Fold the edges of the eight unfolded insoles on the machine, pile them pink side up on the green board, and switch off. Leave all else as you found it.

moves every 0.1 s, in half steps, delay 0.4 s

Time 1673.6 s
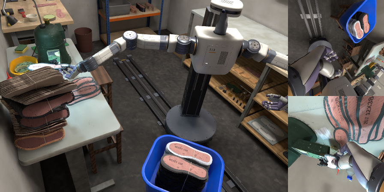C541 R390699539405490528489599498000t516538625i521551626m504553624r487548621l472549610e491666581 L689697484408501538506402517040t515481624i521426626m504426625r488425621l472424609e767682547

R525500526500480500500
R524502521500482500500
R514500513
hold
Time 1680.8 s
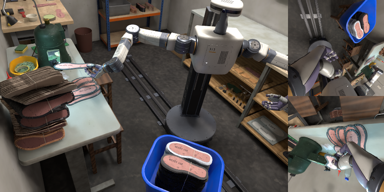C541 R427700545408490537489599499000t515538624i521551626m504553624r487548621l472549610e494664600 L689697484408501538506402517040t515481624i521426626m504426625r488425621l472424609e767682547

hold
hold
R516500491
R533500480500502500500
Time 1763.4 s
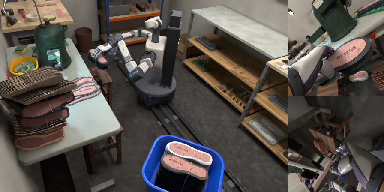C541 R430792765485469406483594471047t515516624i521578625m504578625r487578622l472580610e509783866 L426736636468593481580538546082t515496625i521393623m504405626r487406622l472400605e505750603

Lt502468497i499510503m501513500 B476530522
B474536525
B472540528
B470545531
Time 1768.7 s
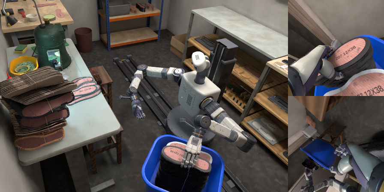C541 R515792538545469416504594467047t515516624i521578625m504578625r487578622l472580610e517783666 L577755421488597481538522590081t515495625i521394623m504404626r487406622l472400605e668751452

L499508502
L500510500
L502510501
L500508500
L499508502
L499510502
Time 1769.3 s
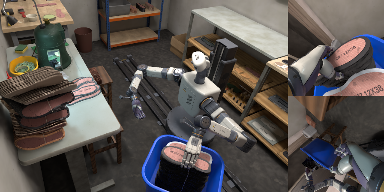C541 R515792538545469416504594467047t515516624i521578625m504578625r487578622l472580610e517783666 L577757422488597481538522590081t515495625i521394623m504404626r487406622l472400605e668752452

L500498500
Lt501470497i499509503r501503501
hold
hold
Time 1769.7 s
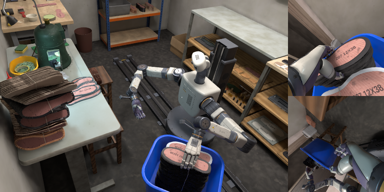C541 R515792538545469416504594467047t515516624i521578625m504578625r487578622l472580610e517783666 L577759422488597481538523590082t515495625i521394623m504404626r487405622l472400605e668752452

Lr500504500
hold
L500500500t501475498i499508502m501513499r500503500
Lt500489500i500503501m500505500r500501500
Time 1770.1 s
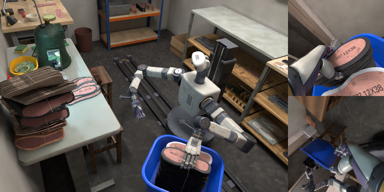C541 R515792538545469416504594467047t515516624i521578625m504578625r487578622l472580610e517783666 L577759421488597481538522590082t515496625i521393623m504404625r487406622l472400605e668752452

Lt500501500i500499500m500499500r500499500
Lt500503500i500497498m500497500r500497500l500498499
Lt500504500i500496497m500495500r500497500l500496498
Lt500518497i500485490m500487498r500486498l501493495
Lt500518496i500488493l500495496
Li500495497m500493498r500490498l500498498
Li500504503
Lt500501499i500508505
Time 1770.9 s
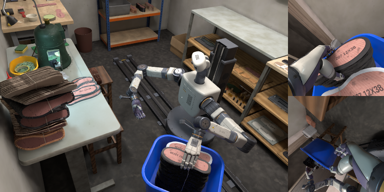C541 R515792538545469416504594467047t515516624i521578625m504578625r487578622l472580610e517783666 L577758421488597481538522590091t515500625i521389620m504399625r487402622l472397603e668752452

Li500509506r500499499
Li500507505
hold
Li500502501
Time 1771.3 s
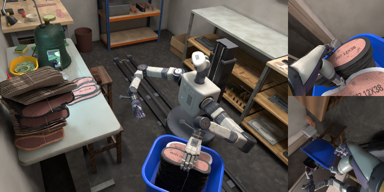C541 R515792538545469416504594467047t515516624i521578625m504578625r487578622l472580610e517783666 L577758422488597481538522590096t515516621i521382616m504390623r487390620l473397603e668752452

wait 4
L499502502
hold
hold
Li500501501
Li500502501
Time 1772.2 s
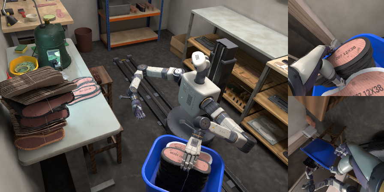C541 R515792538545469416504594467047t515516624i521578625m504578625r487578622l472580610e517783666 L577758421488597481538522590096t515516621i521390622m504390623r487389619l474397603e668752452

hold
L502492501
L502472501
L500452500
L500444500
L503444503i500499500
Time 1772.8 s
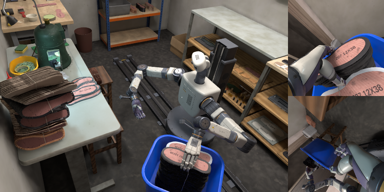C541 R515792538545469416504594467047t515516624i521578625m504578625r487578622l472580610e517783666 L577759422488597481538522590096t515516621i521390622m504390623r487389619l473397603e668752452

L512446508498500499500
L522450516494500500500
L538454526489498502500
L551458537484498503500
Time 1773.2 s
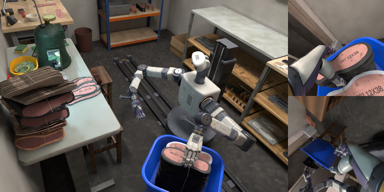C541 R515792538545469416504594467047t515516624i521578625m504578625r487578622l472580610e517783666 L578748422488597481538522590096t515516621i521391622m504390623r487389619l473397603e666748452

L566460546480498504500
L565468546482498502500
L539484528489498500500
L512496508
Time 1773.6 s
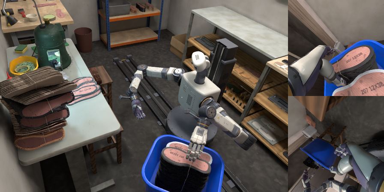C541 R515792538545469416504594467047t515516624i521578625m504578625r487578622l472580610e517783666 L583740426487596476537527589096t515516621i521390622m504390623r487389619l473397603e666747452

hold
L500500500
hold
B501498499
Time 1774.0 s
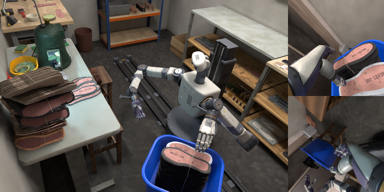C541 R515792538545469416504594467047t515516624i521578625m504578625r487578622l472580610e517783666 L593734432486593465535537586096t515516621i521390622m504390623r487389619l473397603e671750453

B501492496
B500485491
Ll499498499 B500479487
B501473484
Ll499498498 B502466481
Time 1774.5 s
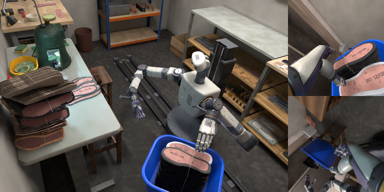C541 R515792538545469416504594467047t515516624i521578625m504578625r487578622l472580610e516783667 L592735432487593466536537586096t515516621i521390622m504390623r487389619l473396603e670750454

Ll499496498 B503460477
Ll500497498 B504455473
Ll500498499 B505450470
Ll499498498 B506444468
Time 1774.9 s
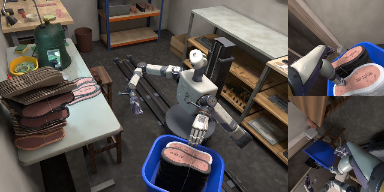C541 R509792549542469415503594467047t515516624i521578625m504578625r487578622l472580610e516783678 L583735441485593466539537585096t515516621i521390622m504390623r487389619l473395602e662750459

Ll499498498 B508440466
Ll499498499 B511437463
Ll500498499 B514433461
B516430460
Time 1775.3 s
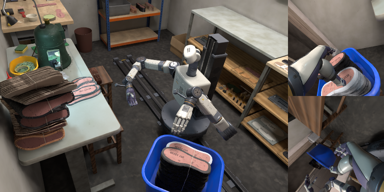C541 R495792580534469411500594467047t515516624i521578625m504578625r487578622l472580610e512783711 L559735465483593468546537581096t515516621i521390622m504390623r487389619l473393601e636750479

Ll500499499 B518429459
B520429458
B522430458
B525429458
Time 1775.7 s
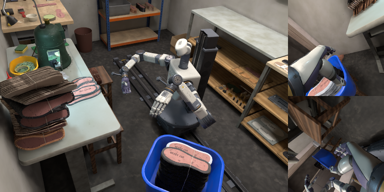C541 R479792618524469408496594467047t515516624i521578625m504578625r487578622l472580610e510783747 L530735497479593470554537575096t515516621i521390622m504390623r487389619l472393600e607750502

Ll499498499 B527431458
B528434459
B529437461
Ll500498498 B530441462
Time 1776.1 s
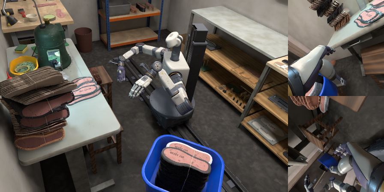C541 R462792662513469406492594468047t515516624i521578625m504578625r487578622l472580610e508783786 L498734535476593473563537568096t515516621i521390622m504390623r487389619l473395601e574750531

B530445464
Ll500499499 B529450466
B528454469
Ll499498499 B526458471
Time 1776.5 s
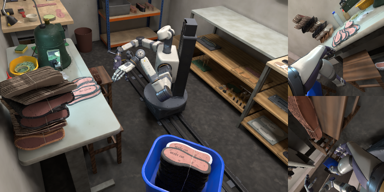C541 R449792699503469405489594469047t515516624i521578625m504578625r487578622l472580610e508783813 L472734570473593475570537561096t515516621i521390622m504390623r487389619l472393600e551750553

Ll499498499 B525463474
B522470478
L499502497502500501500l500498498 B519474481
B515480485
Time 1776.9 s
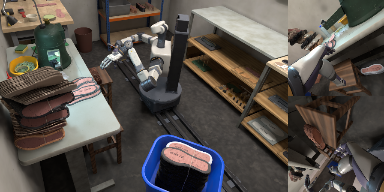C541 R438792738492469405485594470047t515516624i521578625m504578625r487578622l472580610e509783848 L445735608470593478577537553096t515516621i521390622m504390623r487389619l473395601e519750585

Ll500499499 B512485489
L501502498 B508490492
Ll499498499 B504495496
Ll499498499
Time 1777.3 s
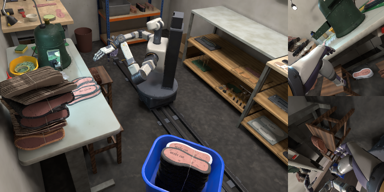C541 R432792760486469406483594471047t515516624i521578625m504578625r487578622l472580610e510783863 L431734629469593481580537548096t515516621i521390622m504390623r487389619l472393601e505750600

hold
Ll500498498
hold
Ll500499499
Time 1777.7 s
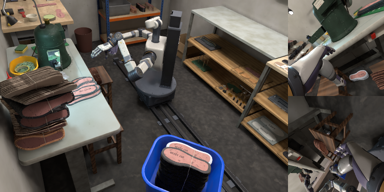C541 R430792767484469406483594472047t515516624i521578625m504578625r487578622l472580610e510783867 L427734636468593481581537546096t515516621i521390622m504390623r487389619l472394601e502750604

hold
Ll499498499
Ll499498499
hold
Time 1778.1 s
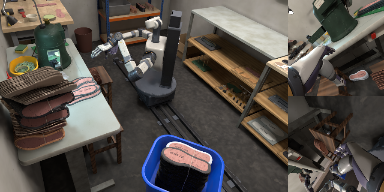C541 R430792766484469406483594472047t515516624i521578625m504578625r487578622l472580610e510783867 L427735636468593482581537546096t515516621i521390622m504390623r487389619l473395601e502750604

Ll500498498
L500502500t500502499i500498498m500498499r500498499l500497498
L503530491499500502500t500503498i500497498m500497498r500497498l500496497
L506568477499500504500
L508598465498502506500
L508606465496502505500
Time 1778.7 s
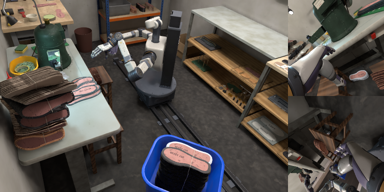C541 R430792767484469406483594472047t515516624i521578625m504578625r487578622l472580610e510783867 L427735636468593482581537546096t515516621i521390622m504389623r487389619l472393601e502750604

L508606465496502505500
L508604465498500506500e563590496
L508604465498500506500e567592502
L510604465498502506500e573588509
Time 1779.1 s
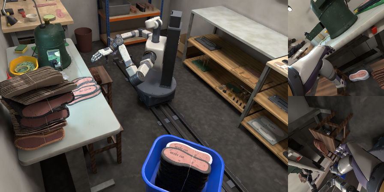C541 R430792767484469406483594472047t515516624i521578625m504578625r487578622l472580610e510783867 L428748631465592481580540545096t515519619i521387620m504387621r487386617l472391599e510766600

L506604466e574576513
L499602466499502502500e569562515
L487598466e554542515
L478600465501500498500e538528511
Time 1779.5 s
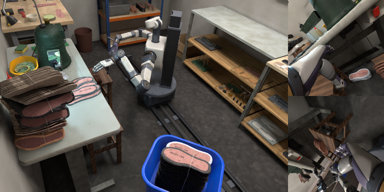C541 R430792767484469406483594472047t515516624i521578625m504578625r487578622l472580610e510783867 L429769624462590479578544544096t515519619i521387620m504387621r487386617l472390599e523784600

L468598465502500494500e517512506
L459596467505500493500
L454594467505500491500
L452594466505500491500
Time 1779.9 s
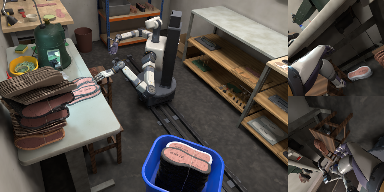C541 R430792767484469406483594472047t515516624i521578625m504578625r487578622l472580610e510783867 L428789617461589479578545543096t515519619i521387620m504387621r487386617l472390598e535793603

L452592466505500491500e470442483
L450592466505500491500e456422480
L452592468505500491500e442418484
L450594468505500491500e427426491
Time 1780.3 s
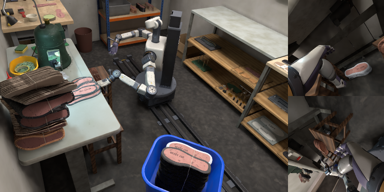C541 R430792767484469406483594472047t515516624i521578625m504578625r487578622l472580610e510783867 L420809610466592481581539544096t515519619i521387620m504387621r487386617l472390598e533791602

L450592468505498491500e413436499
L452588468505498491500e409452506
L464566477505500493500e429470509
L482532490
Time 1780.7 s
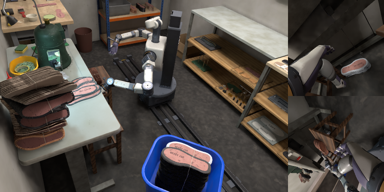C541 R430792767484469406483594472047t515516624i521578625m504578625r487578622l472580610e510783867 L412825604471594484583533545096t515519619i521387620m504387621r487386617l472390598e526779599

hold
hold
hold
hold
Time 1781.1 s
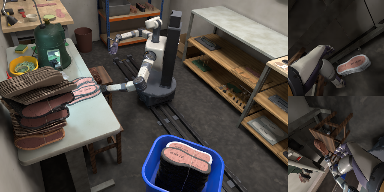C541 R430792767484469406483594472047t515516624i521578625m504578625r487578622l472580610e510783867 L403844598478597488585525546096t515519619i521387620m504387621r487386617l472390598e509769600

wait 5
L485520488501502498500
L469540479501504498500
Re502500501 L461554474501504496500e438502519
L461554474501504496500
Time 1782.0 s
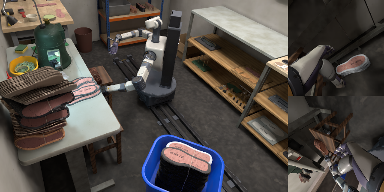C541 R430792767484469406483594472047t515516624i521578625m504578625r487578622l472580610e510783867 L403844598477597488585526546096t515519619i521387620m504387621r487386617l472390598e509769600

L461554472501504496500
L459548473501504498500
L461550474501504498500e441528530
L464550475501504498500e445530532
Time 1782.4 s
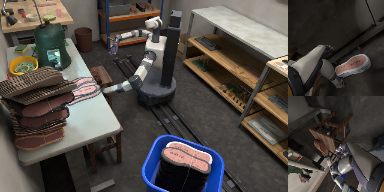C541 R430792767484469406483594472047t515516624i521578625m504578625r487578622l472580610e510783867 L397851594479597489586524545096t515519619i521387620m504387621r487386617l472390598e498769603

L478532484
L489508494500502500500
L499498497
hold
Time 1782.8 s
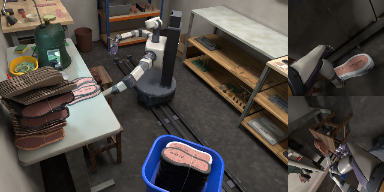C541 R430792767484469406483594472047t515516624i521578625m504578625r487578622l472580610e510783867 L390860590481598490588522542096t515519619i521387620m504387621r487386617l472390598e489772608

hold
hold
Le512510496
Le515520493
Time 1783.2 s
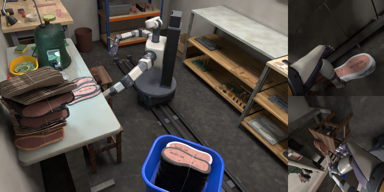C541 R430792767484469406483594472047t515516624i521578625m504578625r487578622l472580610e510783867 L387865588481598491589521541096t515519619i521387620m504387621r487386617l472390598e484774611

Le517520493
Le515520495
Le512518496
Le514520496
Le514520496
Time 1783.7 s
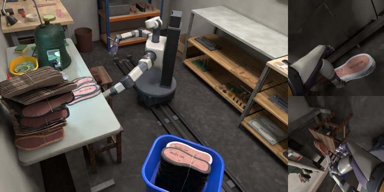C541 R430792767484469406483594472047t515516624i521578625m504578625r487578622l472580610e510783867 L387865588481598491589521541096t515519619i521387620m504387621r487386617l472390598e486776610

Le516522497
hold
Le509520499
Le511524500
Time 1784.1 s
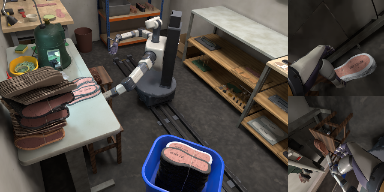C541 R430792767484469406483594472047t515516624i521578625m504578625r487578622l472580610e510783867 L387865588481598491589521541096t515519619i521387620m504387621r487386617l472390598e488780609

L500502500e515528501
Le510526501
Le512526502
Le512526502
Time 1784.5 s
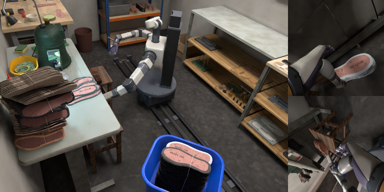C541 R430792767484469406483594472047t515516624i521578625m504578625r487578622l472580610e510783867 L387864588481598491589521541096t515519619i521387620m504387621r487386617l472390598e491783609

Le516526503
L499500502e515530505
Le513534506
Le511538510
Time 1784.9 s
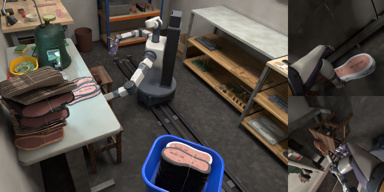C541 R430792767484469406483594472047t515516624i521578625m504578625r487578622l472580610e510783867 L387865588481598491589521541096t515519619i521387620m504387621r487386617l472390598e493789609

L498500499e510542514
Le509542516
L500500500e509544518
Le509546522
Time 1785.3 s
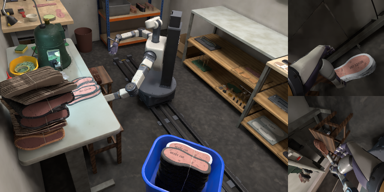C541 R430792767484469406483594472047t515516624i521578625m504578625r487578622l472580610e510783867 L387865588481598491589521541096t515519619i521387620m504387621r487386617l472390598e496795610

Le506550525
Le502552530
Le499552534
Le495550539
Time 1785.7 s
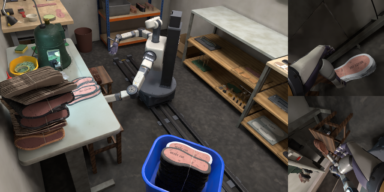C541 R430792767484469406483594472047t515516624i521578625m504578625r487578622l472580610e510783867 L387865588481598491589521541096t515519619i521387620m504387621r487386617l472390598e498803613

Le493542538
hold
hold
hold
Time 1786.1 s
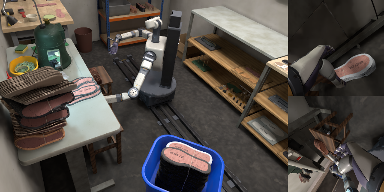C541 R430792767484469406483594472047t515516624i521578625m504578625r487578622l472580610e510783867 L387865588481598492589521541096t515519619i521387620m504387621r487386617l472390598e498813618

hold
R500504500 L500502500
R500516500e500518500 L500514500e499518502
R500534500e500536500 L500534500e499536502
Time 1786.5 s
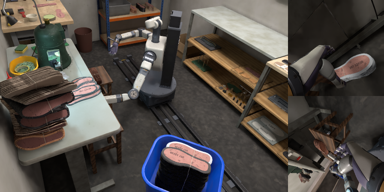C541 R430792767484469406483594472047t515516624i521578625m504578625r487578622l472580610e510783867 L387865588481598491589521541096t515519619i521387620m504387621r487386617l472390598e497818623

R500548500e500548500 L500550500e499548502
R500552500e500550500 L500554500e499548502
R500552500e500548500 L500552500e499548502
R500544500e500544500 L500546500e500546500
R500528500e499534502 L500528500e501538496
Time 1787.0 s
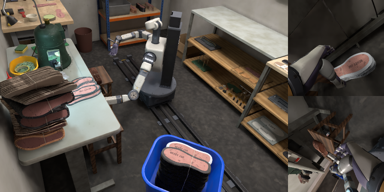C541 R430798767484469406483594472047t515516624i521578625m504578625r487578622l472580610e510789867 L387871588481598491589521541096t515519619i521387620m504387621r487386617l472390598e497824624

L500510500
hold
hold
hold
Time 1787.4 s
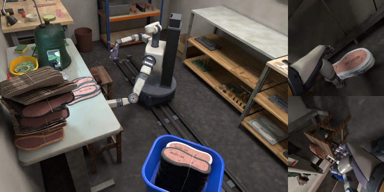C541 R430807767484469406483594472047t515516624i521578625m504578625r487578622l472580610e510797867 L387880588481598491589521541096t515519619i521387620m504387621r487386617l472390598e497833624

hold
L489536490500502500500
L482570479500504500500
L483586481
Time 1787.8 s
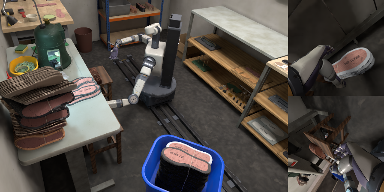C541 R430807767484469406483594472047t515516624i521578625m504578625r487578622l472580610e510798867 L387879588481598491589521541096t515519619i521387620m504387621r487386617l472390598e497833623

L489572488500502500500
L494564494
L497558497
L498536499
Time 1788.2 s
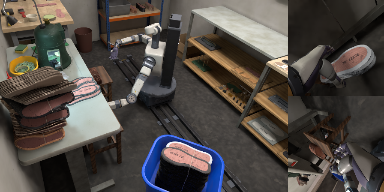C541 R430807767484469406483594472047t515516624i521578625m504578625r487578622l472580610e510798867 L385890585481598492590520540096t515519619i521387620m504387621r487386617l472390598e491833627

hold
hold
hold
hold
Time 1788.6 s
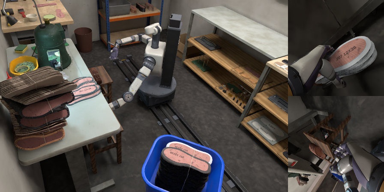C541 R430807767484469406483594472047t515516624i521578625m504578625r487578622l472580610e510798867 L384901584481598492590520539096t515519619i521387620m504387621r487386617l472390598e484833631

Lt500497503i500506504m500505503r500504503l500508505
hold
Lt500494503i500506503m500505503r500505503l500506504
Lt500492503i500501500m500505502r500506502l499505503
Lt500493503m500505501r500506501l499501500
